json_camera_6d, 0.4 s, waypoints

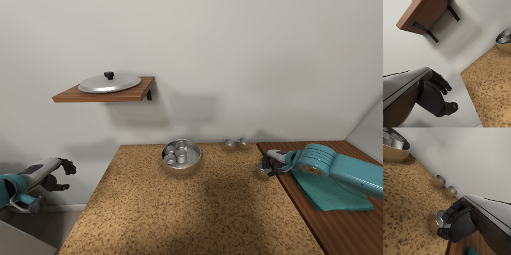R 325 181 571, 0 80 61, -3 -61 80, 21, tips 15 29 124, 21 64 125, 4 65 126. L -406 168 441, -5 60 79, 17 79 -59, 31, tips 15 -24 124, 21 -70 126, 4 -70 125. Base. Head -3 35. Camera 1325, 0 -82 -58
{"right": {"position": [0.325, 0.181, 0.571], "rotation": [-0.999, 0.017, -0.028, -0.033, -0.606, 0.795], "gripper": 0.021, "thumb": [0.015, 0.029, 0.124], "index": [0.021, 0.064, 0.125], "middle": [0.004, 0.065, 0.126]}, "left": {"position": [-0.406, 0.168, 0.441], "rotation": [0.984, -0.104, 0.144, 0.169, 0.790, -0.589], "gripper": 0.031, "thumb": [0.015, -0.024, 0.124], "index": [0.021, -0.070, 0.126], "middle": [0.004, -0.070, 0.125]}, "base": [0.000, 0.000, 0.000], "head": [-0.050, 0.618]}

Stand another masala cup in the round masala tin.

{"right": {"position": [0.328, 0.201, 0.586], "rotation": [-0.999, 0.017, -0.027, -0.032, -0.611, 0.791], "gripper": 0.021, "thumb": [0.015, 0.028, 0.124], "index": [0.021, 0.065, 0.125], "middle": [0.004, 0.065, 0.126]}, "left": {"position": [-0.406, 0.168, 0.441], "rotation": [0.984, -0.103, 0.144, 0.169, 0.790, -0.589], "gripper": 0.031, "thumb": [0.015, -0.024, 0.124], "index": [0.021, -0.069, 0.126], "middle": [0.004, -0.069, 0.125]}, "base": [0.000, 0.000, 0.000], "head": [-0.048, 0.617]}
